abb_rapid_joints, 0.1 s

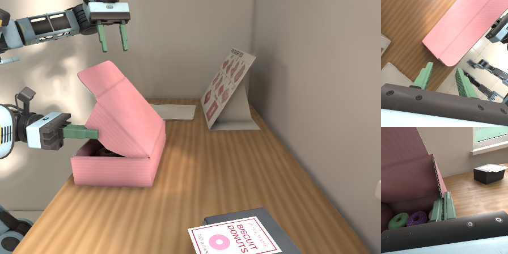R joints 101 37 -111 132 -23 -102 103, 507 -139 135, 100 -3 -8, -3 -100 1, 2. L joints 127 36 -73 100 101 -94 3, 509 122 303, 15 -26 -95, -90 -44 -2, 49. Torso joints 408. Base. Camera 714 -726 368, 2 94 -35, 100 -2 0
T_ROB_R: MoveAbsJ [100.7,36.7,-110.7,132.3,-22.6,-101.9,103.4], vmax, fine, tool0;
T_ROB_R: g_MoveTo 2.1;
T_ROB_L: MoveAbsJ [127.2,36.2,-72.8,99.7,101.0,-94.1,2.8], vmax, fine, tool0;
T_ROB_L: g_MoveTo 49.1;
Set_torso [408.5];
Set_base [0.0,0.0,0.0];

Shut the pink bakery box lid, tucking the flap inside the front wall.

T_ROB_R: MoveAbsJ [100.7,37.0,-110.5,132.4,-22.1,-101.4,103.9], vmax, fine, tool0;
T_ROB_R: g_MoveTo 0.0;
T_ROB_L: MoveAbsJ [128.3,28.0,-74.0,92.3,100.9,-97.8,-5.0], vmax, fine, tool0;
T_ROB_L: g_MoveTo 53.1;
